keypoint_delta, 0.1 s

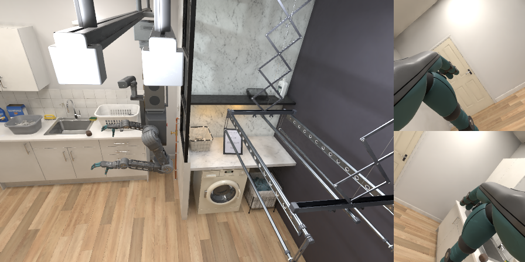R -829 1157 1773, -53 85 0, -85 -53 1, 96, tips 15 -13 123, 21 106 124, 4 106 125, -13 107 122. L -730 1216 1293, -66 75 -9, 74 67 10, 96, tips 15 12 123, 21 -106 124, 4 -106 125, -13 -107 122. Base. Camera 2506, 3 52 86, 100 -7 0

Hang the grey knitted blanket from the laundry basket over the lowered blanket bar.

R500500501t500500500i500500500m500500500r500499500 L500500501t500500500 B500482500
